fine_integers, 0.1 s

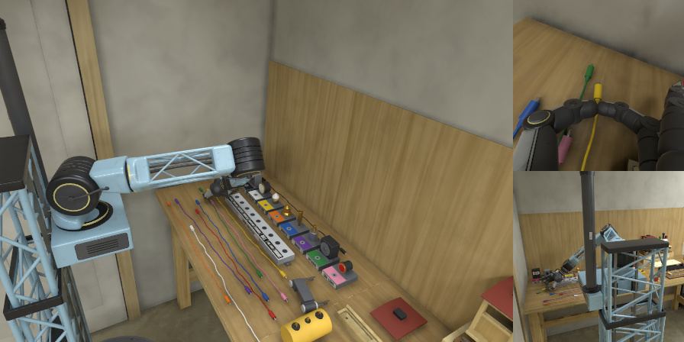R 637 451 25, -11 76 -64, 95 28 17, 0, tips 0 -12 158, 30 115 165, 0 7 161, -30 115 165. Base. Camera 112 -981 973, 42 77 -47, 89 -46 5
63668,45080,2456,-13720,-19828,-8332,0,0,-1198,15850,3034,11485,16528,0,657,16071,-3034,11487,16526,0,0,0

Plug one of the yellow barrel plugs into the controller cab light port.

63679,45090,4636,-13705,-19827,-8331,0,0,-498,15450,3034,11885,16228,0,-543,15371,-3034,11887,16226,2,0,1
